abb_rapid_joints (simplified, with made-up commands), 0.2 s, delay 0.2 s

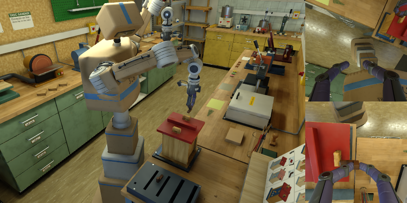R joints 117 1 -116 78 -68 31 101, 432 -87 220, 1 4 -100, 39 92 4, 5, tips 0 -11 144, 0 11 146. L joints 156 14 -105 106 -73 61 -88, 270 132 425, 1 0 -100, 0 -100 0, 30, tips 0 23 146, 0 -23 146. Torso joints 612. Base. Camera 353 -1064 813, -12 85 -51, 99 14 1
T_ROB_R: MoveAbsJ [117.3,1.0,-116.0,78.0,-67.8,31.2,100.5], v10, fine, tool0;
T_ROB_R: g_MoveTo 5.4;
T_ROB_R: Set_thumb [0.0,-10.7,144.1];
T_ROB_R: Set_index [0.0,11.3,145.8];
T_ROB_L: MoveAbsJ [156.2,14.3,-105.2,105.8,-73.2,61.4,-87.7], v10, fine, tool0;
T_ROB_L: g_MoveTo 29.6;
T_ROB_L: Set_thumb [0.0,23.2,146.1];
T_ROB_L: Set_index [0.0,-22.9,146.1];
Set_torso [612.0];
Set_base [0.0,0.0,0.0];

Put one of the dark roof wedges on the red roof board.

T_ROB_R: MoveAbsJ [113.5,0.2,-116.4,77.6,-66.0,27.6,101.6], v80, fine, tool0;
T_ROB_R: g_MoveTo 0.0;
T_ROB_R: Set_thumb [0.0,23.4,119.9];
T_ROB_R: Set_index [0.0,-38.1,102.3];
T_ROB_L: MoveAbsJ [156.2,14.4,-105.2,105.8,-73.2,61.4,-87.7], v10, fine, tool0;
T_ROB_L: g_MoveTo 30.1;
T_ROB_L: Set_index [0.0,-23.6,146.1];
Set_base [0.2,0.2,0.0];
